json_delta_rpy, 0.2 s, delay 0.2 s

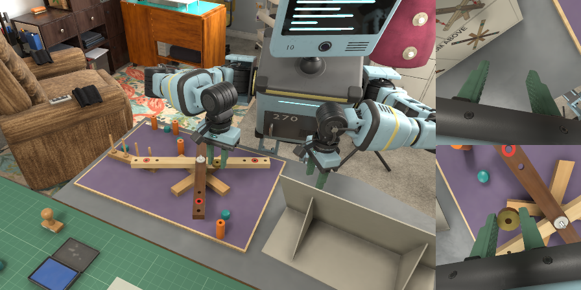R 507 -230 179, 2 -1 -100, -22 -98 1, 29. L 456 52 130, -1 -1 -100, -90 -44 1, 51. Base. Camera 1192 -79 798, -77 -17 -62, -22 97 1

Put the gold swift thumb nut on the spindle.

{"right": {"position": {"x": -33.9, "y": -26.9, "z": -3.9}, "rotation": {"roll": 0.1, "pitch": 0.1, "yaw": 12.1}, "grip": 0.01}}
